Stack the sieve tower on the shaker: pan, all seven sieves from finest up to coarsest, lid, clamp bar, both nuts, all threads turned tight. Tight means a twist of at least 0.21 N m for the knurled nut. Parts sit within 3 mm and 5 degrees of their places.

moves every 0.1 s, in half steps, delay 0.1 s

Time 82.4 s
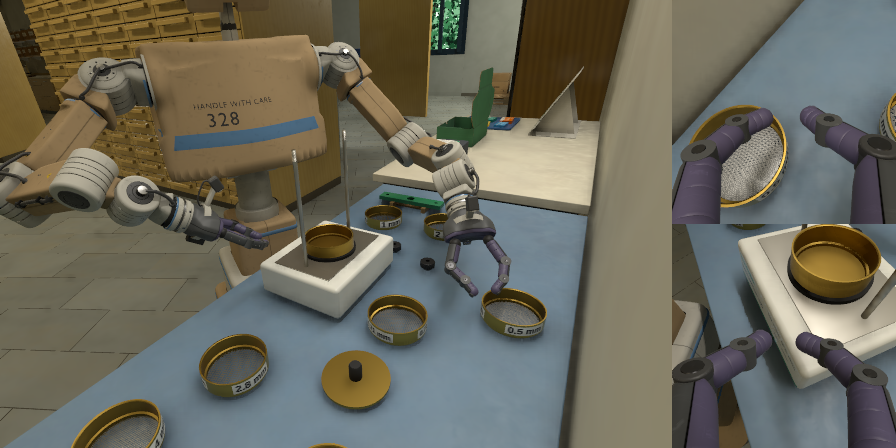C526 R456587411570557543553500415018t500482646i500517646e357552400 L558597378503552414400509502015t500520645i500488645e544564493

L499496503t500499501i500495502
Lt500498500i500503500
Lt500503502i500492503
L500504504t500501501
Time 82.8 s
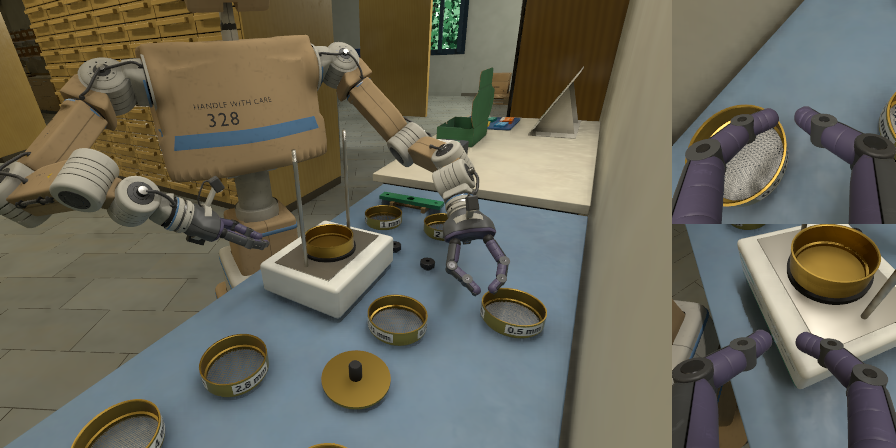C526 R456587411570557543553500415018t500482646i500517646e357552400 L558597378503552414400509502012t500517645i500488645e544564493

L503522507
L503536507
L502538506i500499500
R499498503 L502536504
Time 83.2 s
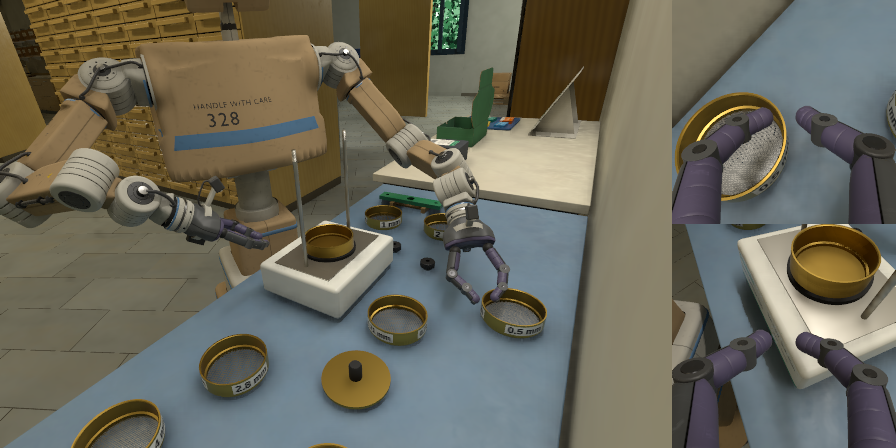C526 R456587411570557543553500415018t500482646i500517646e357552400 L559604378503552414400509502018t500517646i500484647e542565493

L501532502
L499522503
L499508503
hold
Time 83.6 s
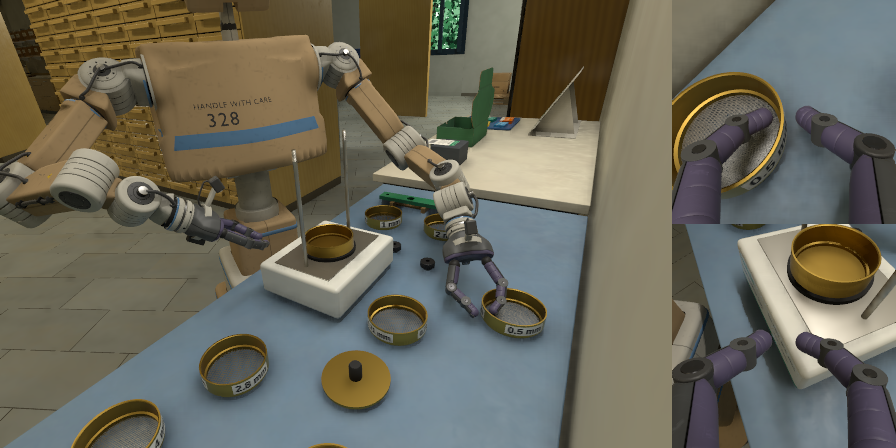C526 R456587411570557543553500415018t500482646i500517646e357552400 L559610378503551414400509502018t500517646i500483647e541566493

hold
Lt500495500i500505500
L499498503
Lt500495500i500505500
Lt500495500i500505500
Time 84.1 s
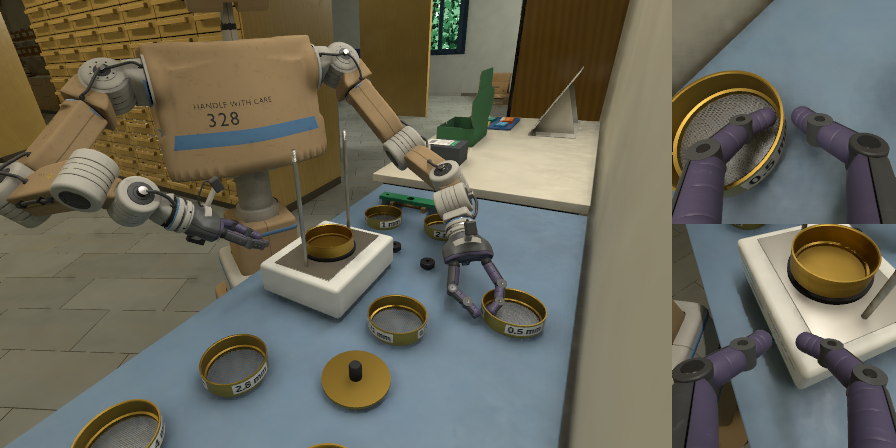C526 R456587411570557543553500415018t500482646i500517646e357552400 L559610379503552414400509502009t500513646i500488647e541566493

Lt500495500i500505500
Lt500495500i500505500
Lt500495500i500506500
Lt500494497i500510495
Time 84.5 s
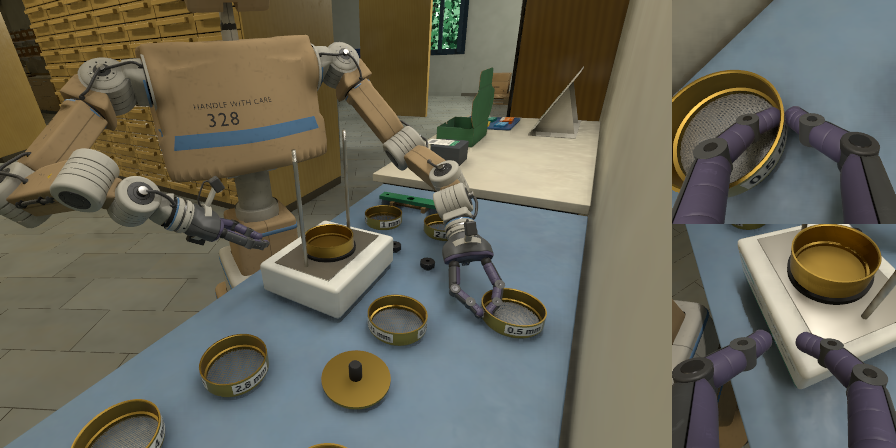C526 R456587411570557543553500415018t500482646i500517646e357552400 L559610379503552414400509502000t500508647i500491648e541566493

Lt500484491i500525485
Lt500475483i500537472
Lt500473482i500538472
hold
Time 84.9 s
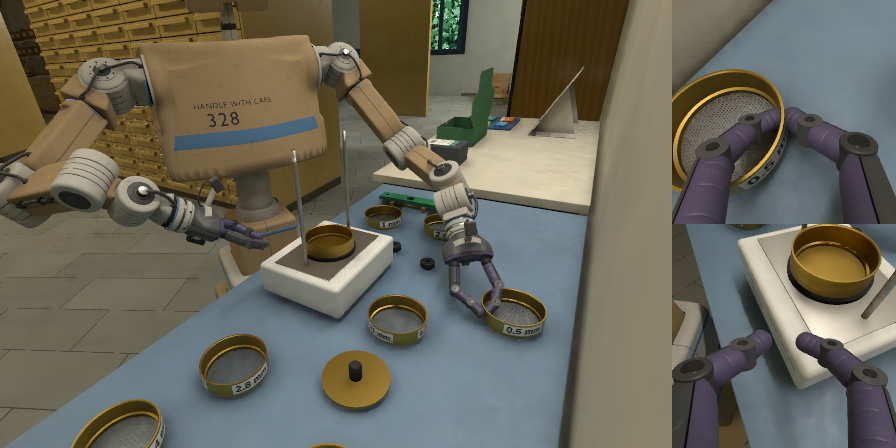C526 R456587411570557543553500415018t500482646i500517646e357552400 L559610379503552414400509502000t500506645i500494646e541566493

hold
hold
L499486503
L499470503
L499440503
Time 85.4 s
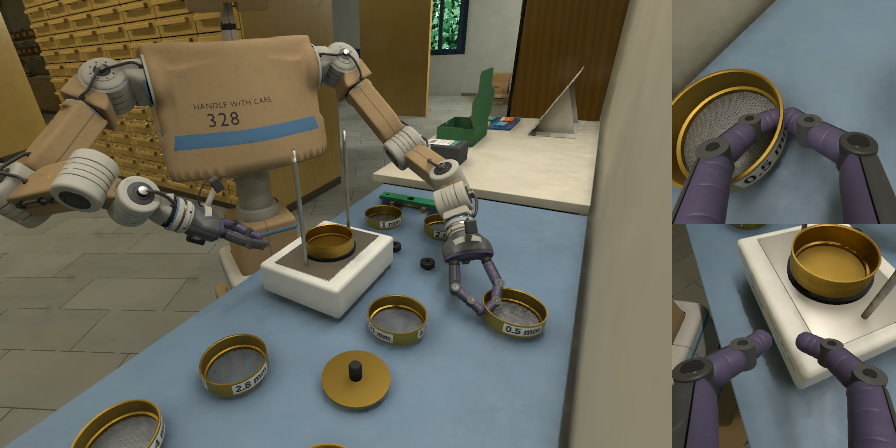C526 R456587411570557543553500415018t500482646i500517646e357552400 L559607379503552414400509502000t500505645i500493646e541566493

L499414503e524480501
L499410503
L498424501
L498454501
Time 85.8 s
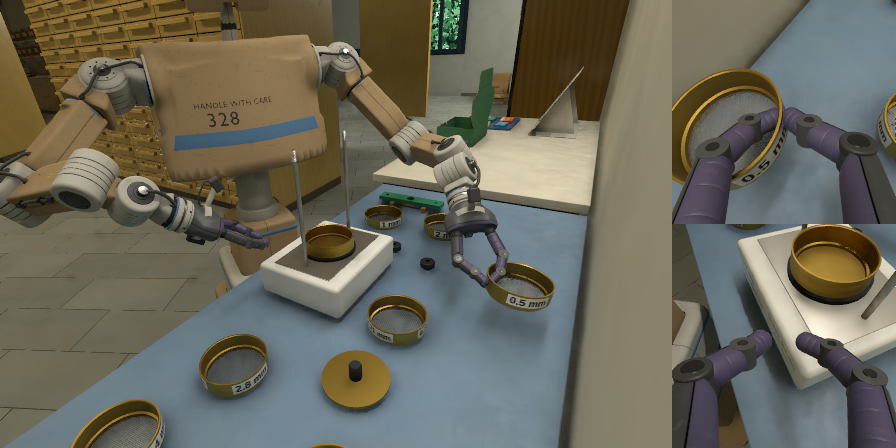C526 R456587411570557543553500415018t500482646i500517646e357552400 L559590379503552414400509502000t500505645i500493646e546562494

L498482501
hold
hold
R498494468
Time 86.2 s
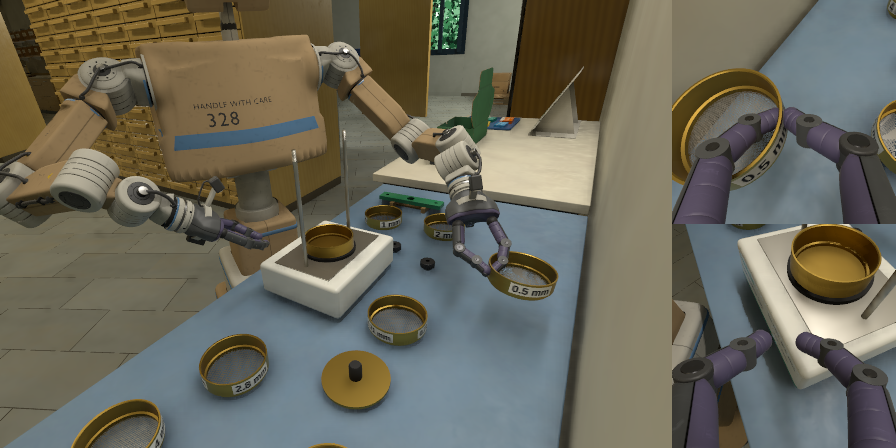C526 R456587411570557543553500415018t500482646i500517646e357552400 L559588379503552414400509502000t500505645i500493646e546562493

R496490434
R496490413501500502500e529450466
R496490404e534434462
R496490413498506501500e528444469
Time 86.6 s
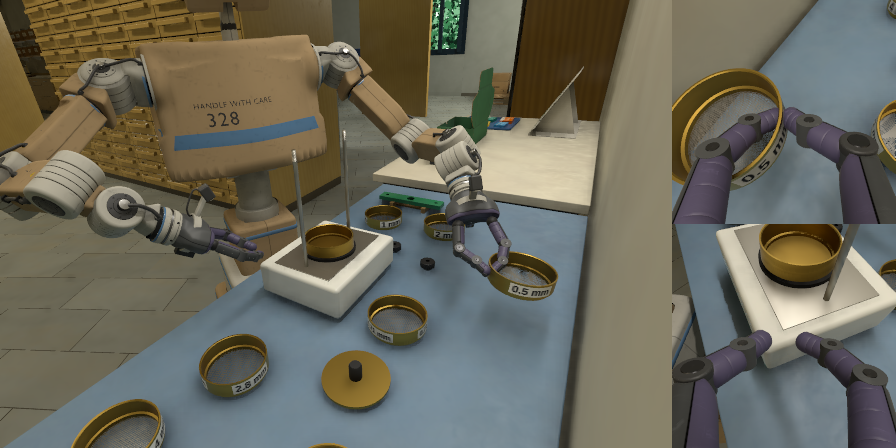C526 R455585393570557544553501415018t500482646i500517646e362543394 L559588378503552414400509502000t500505645i500493646e546562493

R496494439498510501500e518470486
R497498467498508501500e512486493
hold
hold
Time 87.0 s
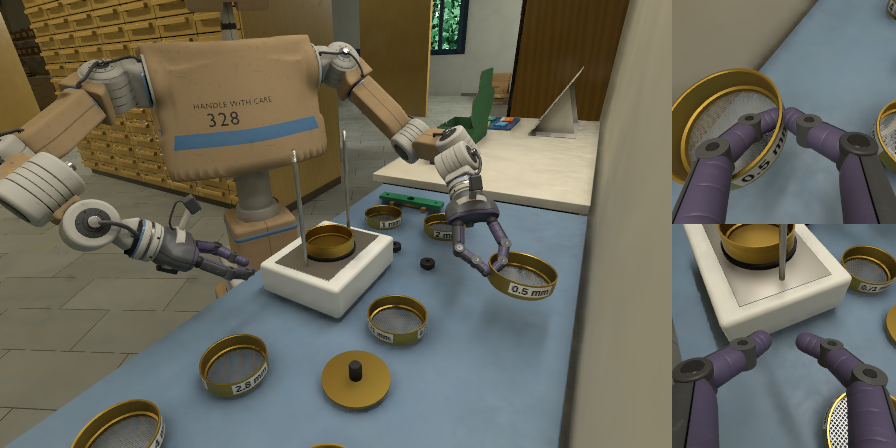C526 R455585384571557540549500413018t500482646i500517646e364539392 L559588379503552414400509502000t500505645i500493646e546562494

hold
hold
hold
B501497506
B502491516
